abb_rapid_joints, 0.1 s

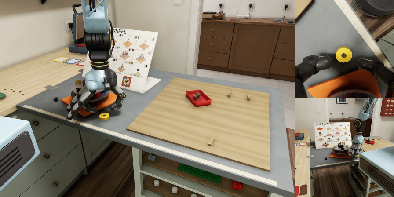R joints 27 40 25 125 -36 24 -100, 565 -40 39, -4 4 -100, -60 80 5, 48, tips 0 -37 158, 30 125 157, 0 34 160, -30 125 157. Torso joints 549. Camera -69 -413 474, 84 25 -48, 28 -96 -2
MoveAbsJ [27.1,40.1,25.2,125.2,-36.1,24.1,-99.9], vmax, fine, tool0;
g_MoveTo 47.5;
Set_thumb [0.0,-36.8,158.1];
Set_index [30.3,124.9,156.6];
Set_middle [0.0,34.1,159.8];
Set_ring [-30.3,124.8,156.9];
Set_torso [548.8];

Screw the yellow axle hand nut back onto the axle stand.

MoveAbsJ [26.6,40.5,24.6,125.1,-36.5,23.6,-99.5], vmax, fine, tool0;
g_MoveTo 48.3;
Set_thumb [0.0,-37.3,157.9];
Set_index [30.3,125.2,157.3];
Set_middle [0.0,34.7,159.8];
Set_ring [-30.3,126.0,156.2];
